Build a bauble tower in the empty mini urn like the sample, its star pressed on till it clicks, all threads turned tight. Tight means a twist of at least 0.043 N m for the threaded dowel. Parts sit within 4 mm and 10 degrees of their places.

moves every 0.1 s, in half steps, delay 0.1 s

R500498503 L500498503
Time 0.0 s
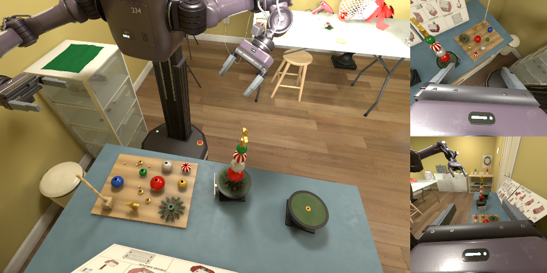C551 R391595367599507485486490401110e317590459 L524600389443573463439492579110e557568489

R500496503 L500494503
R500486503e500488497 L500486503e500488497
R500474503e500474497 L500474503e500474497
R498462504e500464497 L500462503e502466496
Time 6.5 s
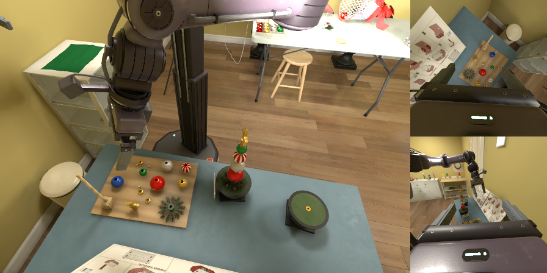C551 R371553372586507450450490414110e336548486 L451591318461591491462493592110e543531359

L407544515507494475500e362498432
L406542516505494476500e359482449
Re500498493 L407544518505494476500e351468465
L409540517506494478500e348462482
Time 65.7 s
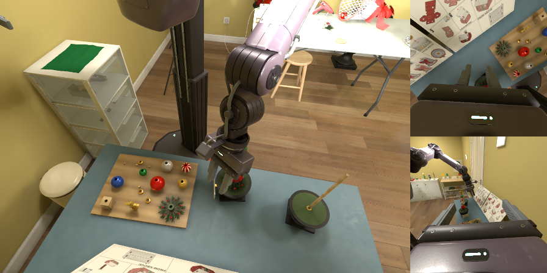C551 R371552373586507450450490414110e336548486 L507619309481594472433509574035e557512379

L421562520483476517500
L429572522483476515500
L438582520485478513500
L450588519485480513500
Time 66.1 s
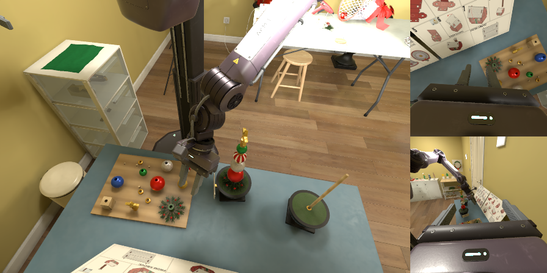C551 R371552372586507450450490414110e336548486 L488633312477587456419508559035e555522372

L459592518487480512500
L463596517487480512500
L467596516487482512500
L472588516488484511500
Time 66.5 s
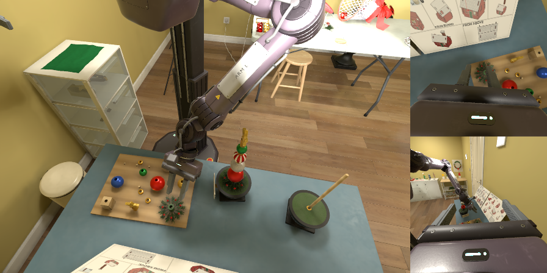C551 R371552372586507450450490414110e336548486 L478654316477580444410505544035e548541364

L475576513491486509500e456582495
L483556510492490506500
L487534507494494505500
L497518507
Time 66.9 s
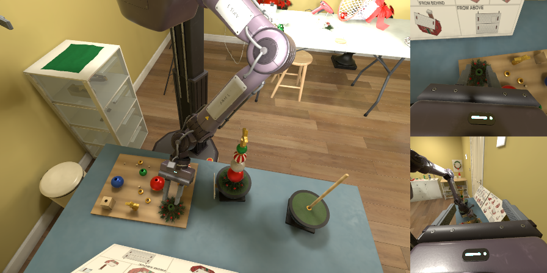C551 R371553372586507450450490414110e336548486 L472671318478574437406501534035e539559363

L500504503
hold
hold
hold
hold
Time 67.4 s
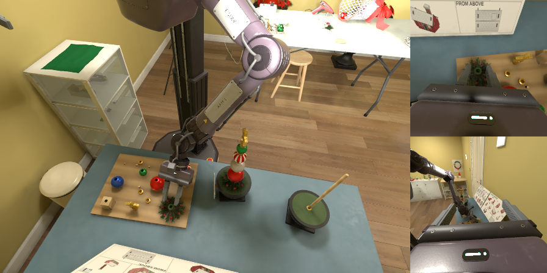C551 R371552373586507450450490414110e336548486 L472673319478573436406500533035e538562364

hold
L502498499
hold
hold
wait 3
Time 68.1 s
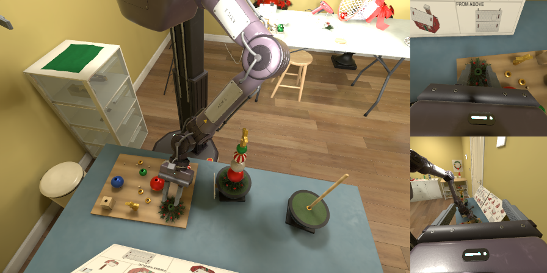C551 R371552373586507450450490414110e336548486 L472673318478573436406500533035e538562364

hold
L499512498
L498526497
L496536495
L496536495
L498528497
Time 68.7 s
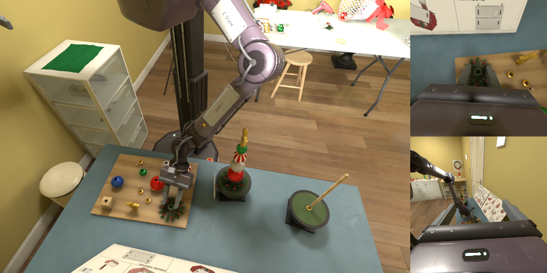C551 R371552373586507450450490414110e336548486 L471678317478573436406500533035e535566364

L500520500
hold
hold
L501498502
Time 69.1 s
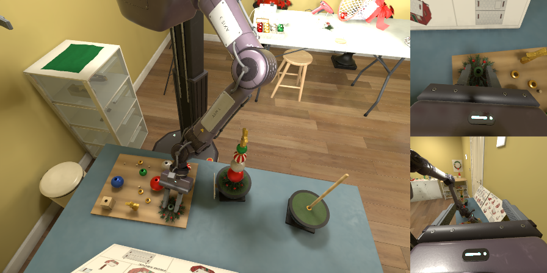C551 R371552372586507450450490414110e336548486 L471683316478573436406500533035e533569365

L501500502500500500484
hold
hold
hold
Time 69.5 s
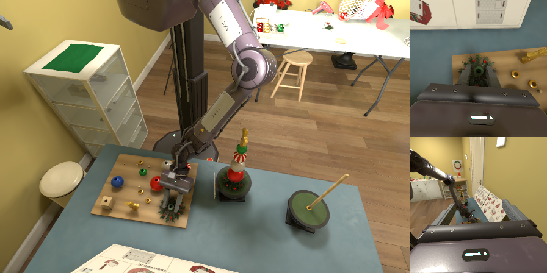C551 R371553373586507450450490414110e336548486 L471683316478573436406500533031e533569365

hold
hold
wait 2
L500480503
L501460502
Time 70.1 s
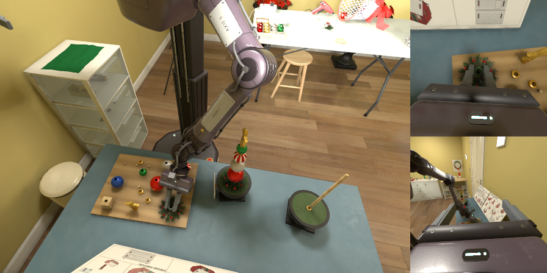C551 R371552373586507450450490414110e336548486 L471683316478573436406500533021e533569365

L505440496500496500500
L510424493500492500500
L522414479500484500500
L534412465500474500500
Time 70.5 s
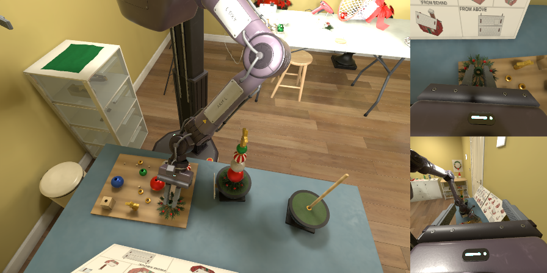C551 R371552373586507450450490414110e336548486 L473669315481573435404500529021e538561363

L539410459500468500500
L544410458500466500500
L549410459500466500500
L553410461500468500500
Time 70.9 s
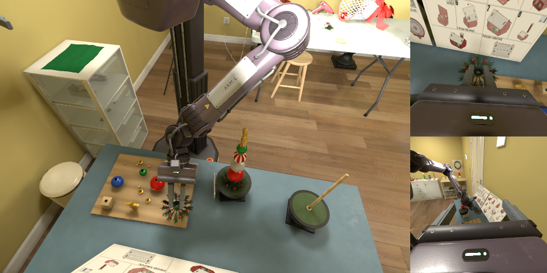C551 R371553372586507450450490414110e336548486 L482650306497573432400500505021e545547363

L561414465500470500500
L569418470500474500500
L576424475500480500500
L579428480500484500500
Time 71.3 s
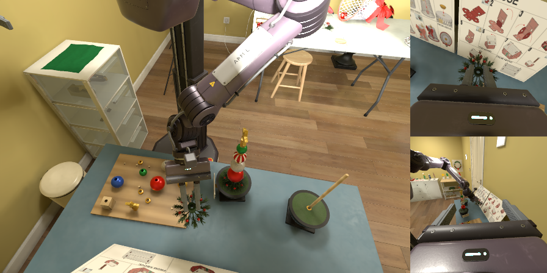C551 R371552372586507450450490414110e336548486 L496631298511573433401500485021e550535365

L584434483500488500500
L587438487500492500500
L591440489e521438542
L593444492499498498500
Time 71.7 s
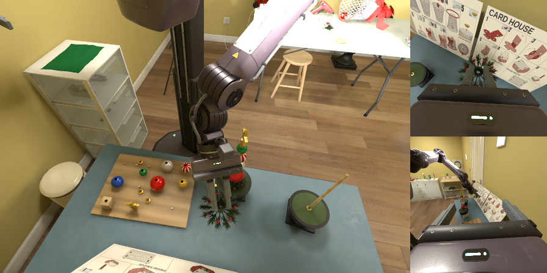C551 R371552372586507450450490414110e336548486 L515617294516573434403500477021e555519372

L594446496
L596450500
L598454503500498500500
L599460507
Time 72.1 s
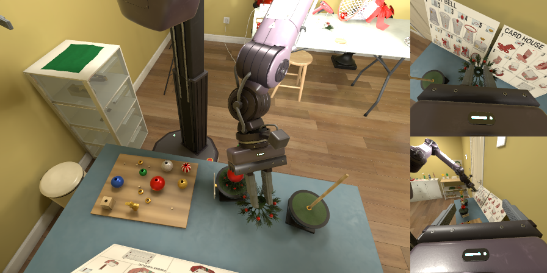C551 R371552372586507450450490414110e336548486 L536606292517573434403500476021e558504384

L601466513
L602474522500498500500
L604482528
L602492535500496500500e503486532
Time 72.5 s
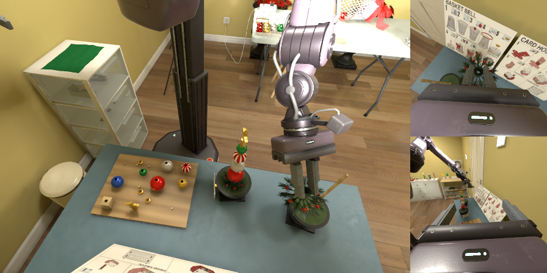C551 R371552372586507450450490414110e336548486 L558599295518573434403500474021e557495393

L599500542
L597508546500496500500
L590514549500494500500
L577518548
